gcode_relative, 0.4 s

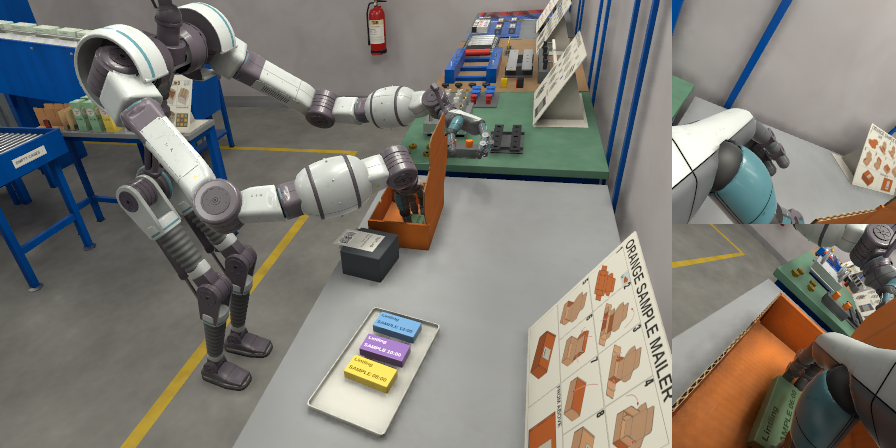R 811 -49 828, 15 1 -99, -1 100 1, 88, tips 21 3 153, 30 112 155, 5 112 154. L 928 154 968, 3 -91 -41, -100 -4 2, 57, tips 21 -19 153, 30 -96 155, 5 -97 154. Base. Camera 1089 -1250 1565, -34 79 -51, 93 34 -10

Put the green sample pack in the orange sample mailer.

T1 G91 G1 X-0.4 Y0.0 Z0.9 A0.0 B0.0 C0.0 S99.6
T1 M100 (thumb) -1.3 -25.5 -0.7
T1 M100 (index) 0.6 19.1 -0.7
T1 M100 (middle) -0.2 13.9 0.4
T2 G91 G1 X0.0 Y0.0 Z0.0 A0.0 B0.0 C0.0 S56.6
